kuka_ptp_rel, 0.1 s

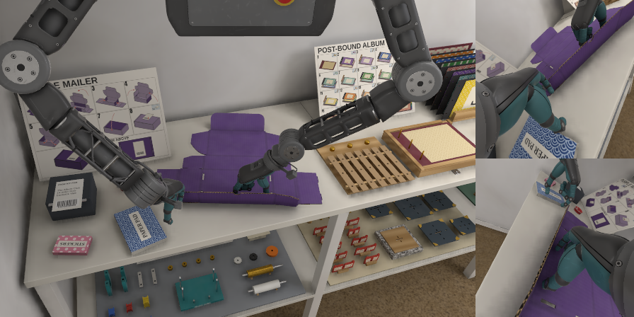R joints -19 34 -74 92 -6 -18 -7, -29 -31 16, 0 1 -100, 7 100 1, 51, tips 14 1 124, 15 91 126, 6 44 74, -10 40 66. L joints -46 42 -63 89 -95 -50 122, -100 190 45, 3 -2 -100, -94 33 -3, 41, tips 16 -8 121, 15 -83 119, 6 -44 74, -10 -41 66. Torso joints 764. Base. Camera -860 83 908, 75 -6 -66, -6 -100 3

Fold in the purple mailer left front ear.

R: GRIP(36.3)
L: PTP_REL {A1 0.21, A2 -2.30, A3 0.86, A4 -0.86, A5 0.15, A6 -2.42, A7 1.71}
L: GRIP(28.6)
L: SET_thumb({thumb_x 0.1, thumb_y -5.2, thumb_z 4.4})
L: SET_index({index_x 0.2, index_y 5.5, index_z 3.3})
L: SET_middle({middle_x 0.0, middle_y 0.0, middle_z -2.1})
L: SET_ring({ring_x 0.0, ring_y 0.0, ring_z -2.1})
